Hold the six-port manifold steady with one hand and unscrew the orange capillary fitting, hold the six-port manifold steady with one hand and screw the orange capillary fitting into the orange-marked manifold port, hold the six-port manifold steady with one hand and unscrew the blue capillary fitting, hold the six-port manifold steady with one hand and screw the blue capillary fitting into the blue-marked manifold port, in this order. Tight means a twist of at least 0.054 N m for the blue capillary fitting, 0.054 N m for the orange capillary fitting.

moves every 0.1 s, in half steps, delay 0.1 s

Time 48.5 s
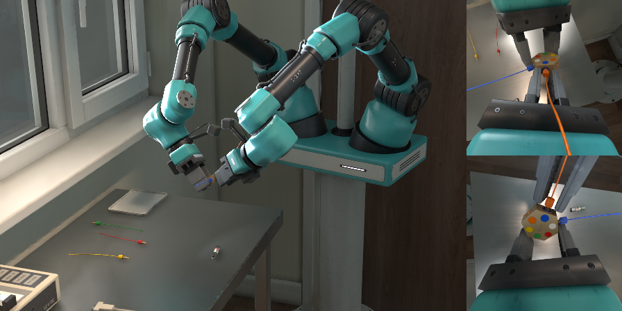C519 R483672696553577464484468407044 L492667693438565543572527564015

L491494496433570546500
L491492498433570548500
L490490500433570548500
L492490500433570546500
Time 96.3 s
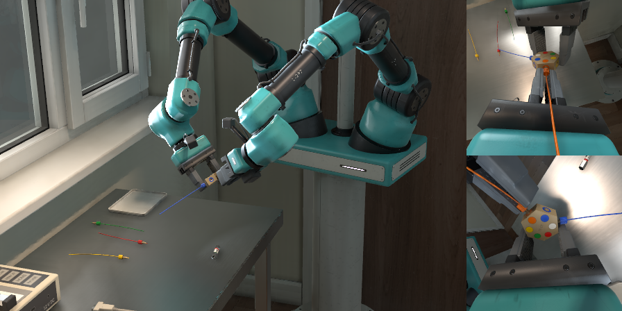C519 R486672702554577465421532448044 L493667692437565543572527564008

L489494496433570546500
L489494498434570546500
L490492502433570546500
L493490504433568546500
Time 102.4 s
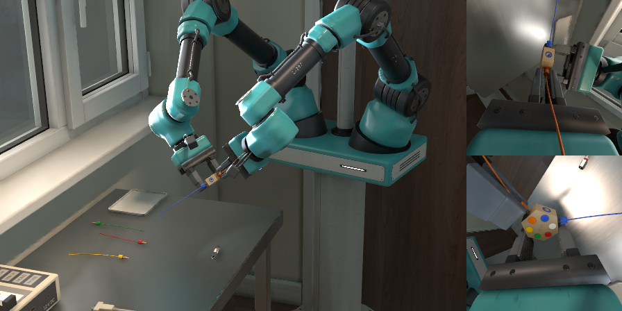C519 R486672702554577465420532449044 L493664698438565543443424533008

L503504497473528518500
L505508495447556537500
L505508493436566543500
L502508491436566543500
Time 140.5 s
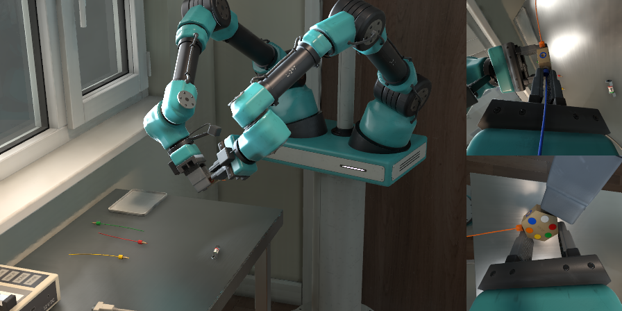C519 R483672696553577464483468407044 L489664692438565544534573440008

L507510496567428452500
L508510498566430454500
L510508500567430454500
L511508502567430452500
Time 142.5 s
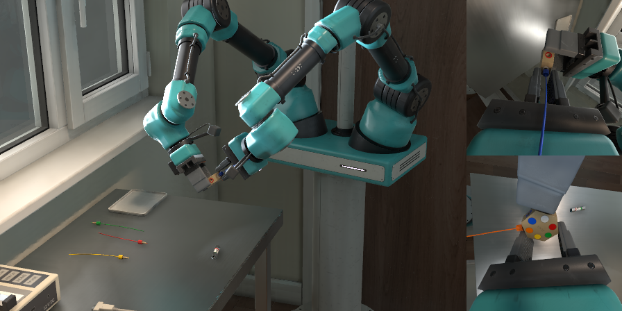C519 R483672696553577464483468407044 L493664697438565543444424533015

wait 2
L502504498473528518500
L505508495447554537500
L505510493438564543500
L502508491438566543500
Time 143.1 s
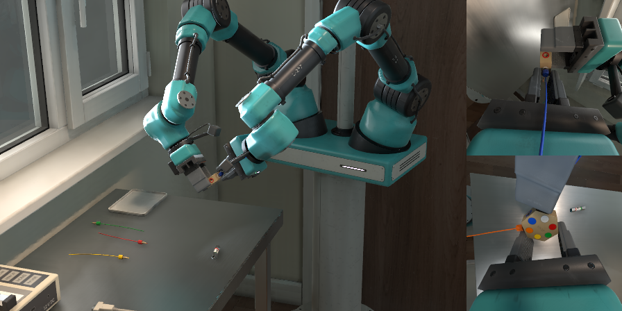C519 R483672696553577464483468407044 L494665697438565543463427557015

L502508489436568545500
L500506490434568546500
L498506490436566545500
L495502489434568546500
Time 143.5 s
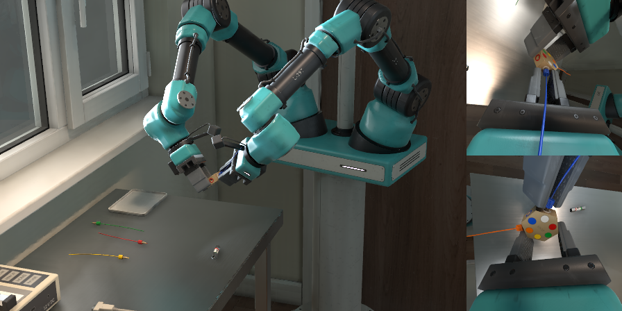C519 R483672696553577464483468407044 L494667695438565543522461590015

L493502487431570547500
L491498490433570546500
L490498492433572546500
L490496494433572546500
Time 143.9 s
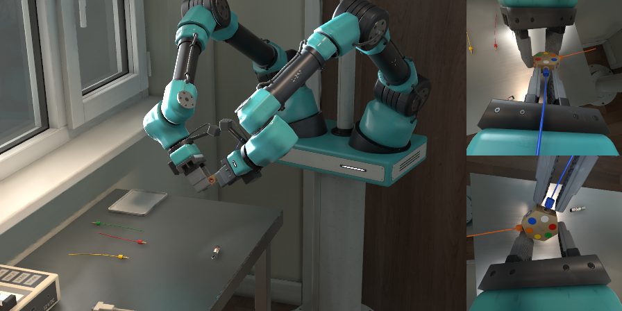C519 R483672696553577464483468407044 L493667692438565543569519570015

L489494496433570546500
L489492496435568548500
L490490500433570548500
L492490502433570546500
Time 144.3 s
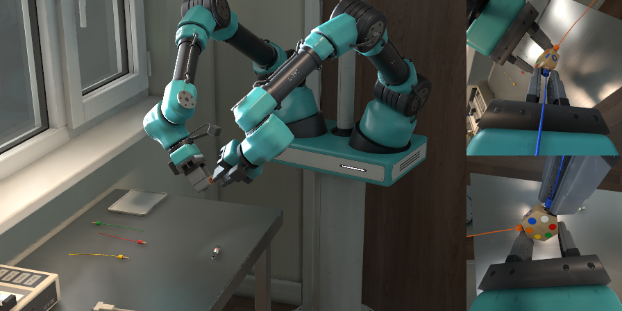C519 R483672696553577464483468407044 L490666691438565543574567506015

L493490504433570546500
L495492505433570546500
L496490509434568546500
L498492511436568545500
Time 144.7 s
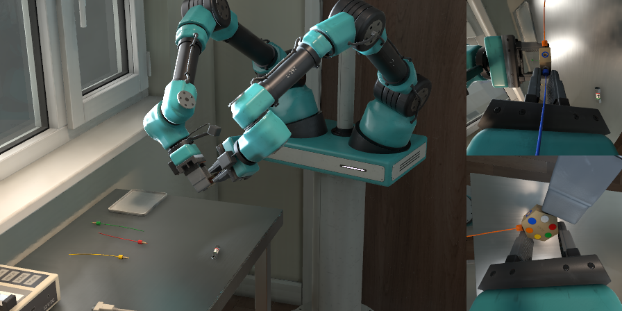C519 R483672696553577464483468407044 L489664692438565543533572439015

L500494510436568545500
L502494510434568546500
L503496512434566546500
L505498511436566545500
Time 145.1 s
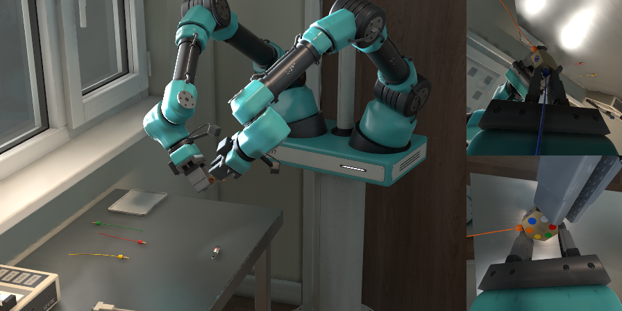C519 R483672696553577464483468407044 L489662694438565543474535410015

L507500511436566543500
L508500508434568546500
L510502508434568546500
L512506506436566543500
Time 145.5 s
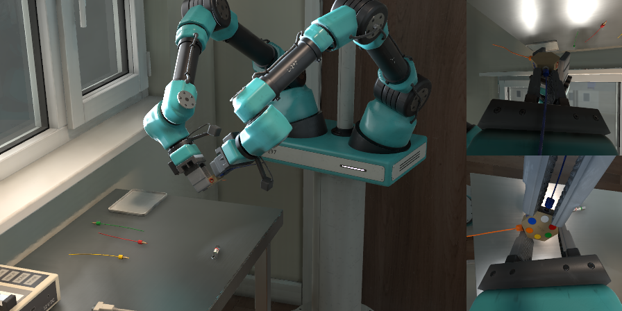C519 R483672696553577464483468407044 L490662697438565543430477433015

L509506504438564543500
L507506503454548533500
L504502501475528518485
L502500502487514507500
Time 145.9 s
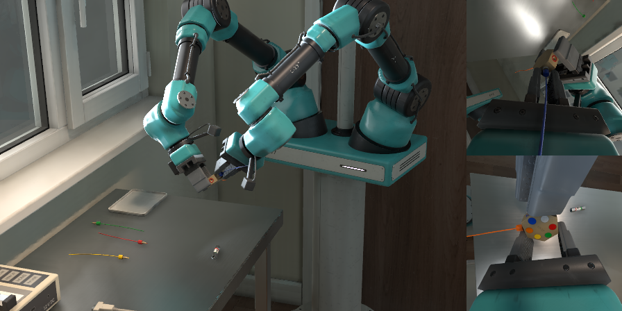C519 R483672696553577464483468407044 L492663698438565543424437486015

L500500500
hold
hold
hold
L496498499527472482500
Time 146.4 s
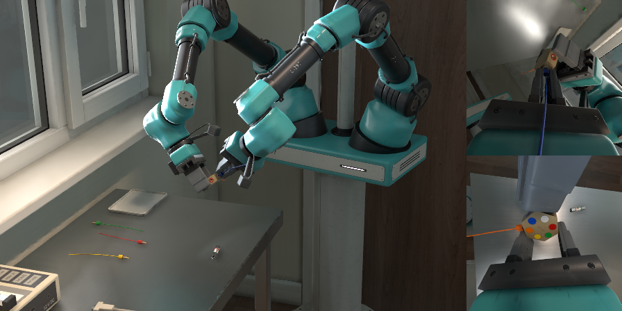C519 R483672696553577464483468407044 L492663698438565544426434494008

L491496498553444463500
L489494496562434457500
L490496494564434457500
L490498492564432455500
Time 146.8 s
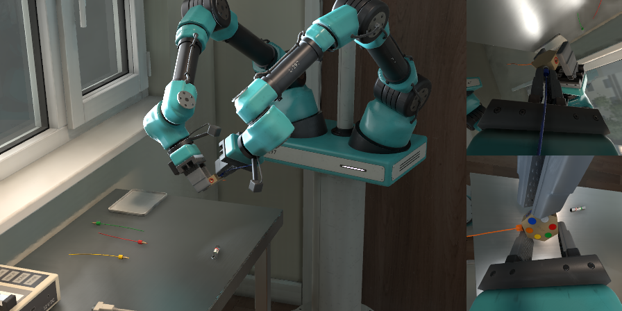C519 R483672696553577464483468407044 L491662697438565543423459452008

L491500490564432455500
L491500490564432457500
L493502489566432456500
L496504491564434455500
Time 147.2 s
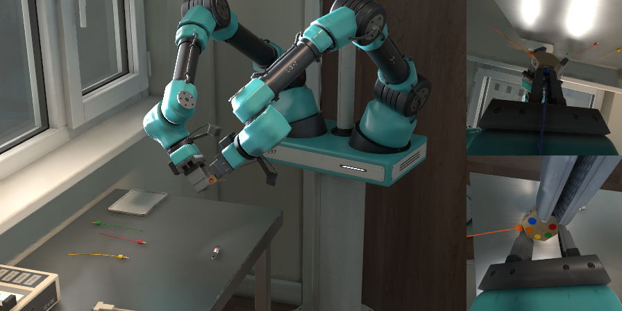C519 R483672696552577464483468407044 L489662695438565543455516412008

L498506490564432455500
R500500500500500500500 L500508490564432457500
L502510491564432455500
L502510491565430452500
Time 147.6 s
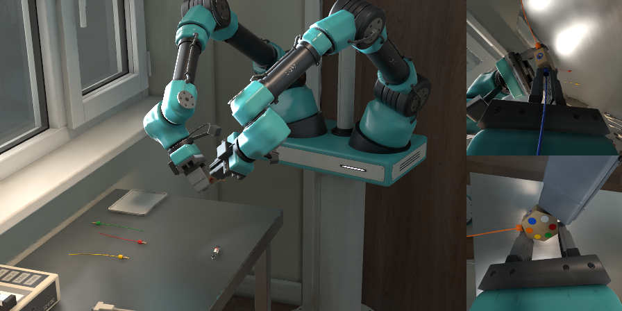C519 R483672696552577464483468407044 L489663693438565544512563423008

L505510495566430454500
L507510496567428452500
L508510498567430452500
L508510500567430452500
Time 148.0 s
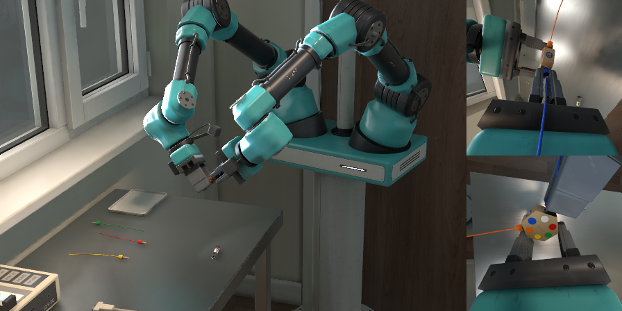C519 R483672696553577464484468407044 L490665691438565544564574481008

L509508502566430454500
L510506506565428452500
L510504506565430452500
L508504508567430452500
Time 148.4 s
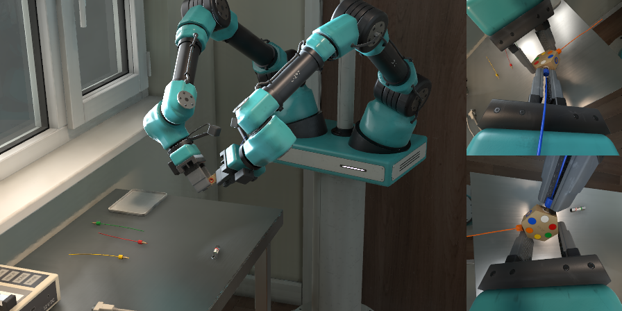C519 R483672696553577464483468407044 L492667692438565543577539551008

L507502511567430452500
L505500511566432454500
L505498511566430454500
L503496512565430452500
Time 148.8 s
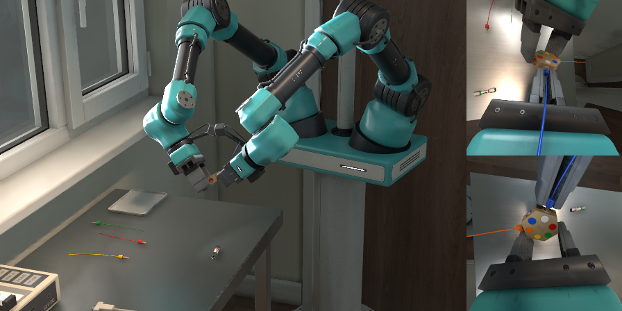C519 R483672696553577464483468407044 L494667694438565544541480589008

L500494510564432455500
L498492511564434457500
L496492509564434457500
L494492508560436458500
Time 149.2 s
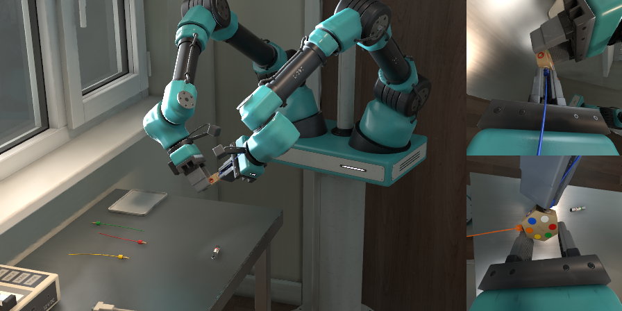C519 R483672696553577464483468407044 L494666696438565544481434572008

L495494503544452469500
L496496501525474482510
L498498500512488491507
hold
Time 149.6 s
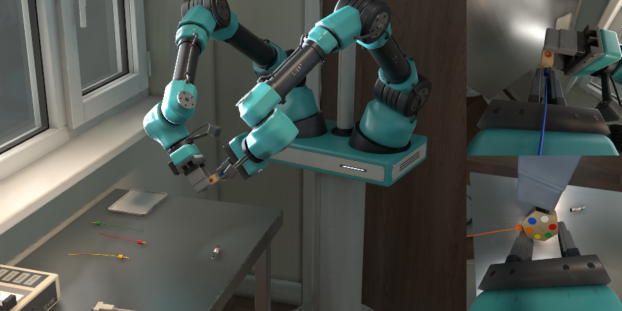C519 R483672696553577464483468407044 L493664697438565543445424535011

hold
hold
hold
L502504498473528518500
L505508495447556537500
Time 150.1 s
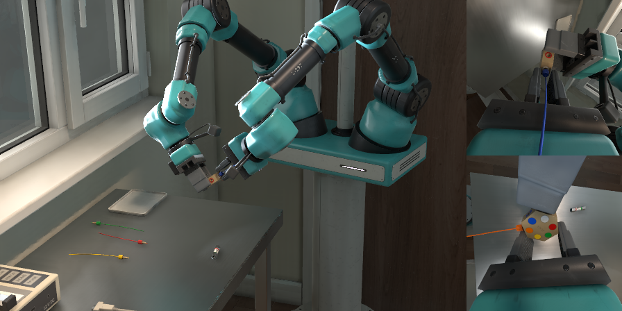C519 R483672696553577464483468407044 L493664697438565544443424533015

L505510493436566545500
L502510491436568545500
L500508490436566543500
L500506490434568546500
